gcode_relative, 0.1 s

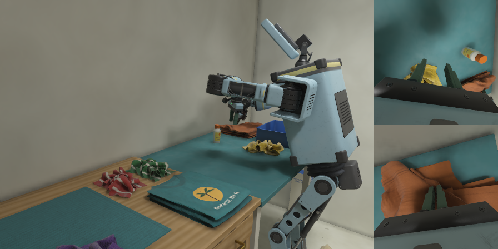R 675 -448 847, 43 0 -90, 0 -100 0, 7. L 444 5 994, 14 -5 -99, 80 -58 15, 46. Base. Camera -391 1504 1381, 60 -76 -24, -78 -62 2

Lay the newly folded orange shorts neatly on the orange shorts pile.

T1 G91 G1 X-0.5 Y0.4 Z3.3 A0.0 B0.0 C0.0 S7.2
